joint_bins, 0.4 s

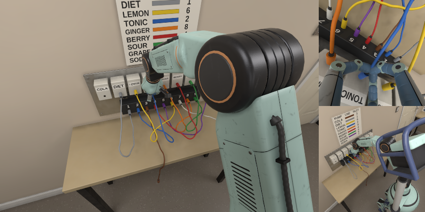R joints -8 23 88 -7 38 -82, 611 68 1039, 39 0 -92, -6 100 -3, 0, tips 0 -9 130, 1 1 130, -5 6 130. Torso joints 262. Base. Camera 50 187 1515, 69 -20 -69, -28 -96 0

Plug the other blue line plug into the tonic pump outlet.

128 130 126 126 125 130 17 128 126 132 130 130 133 125 129 133 128 128 128 128
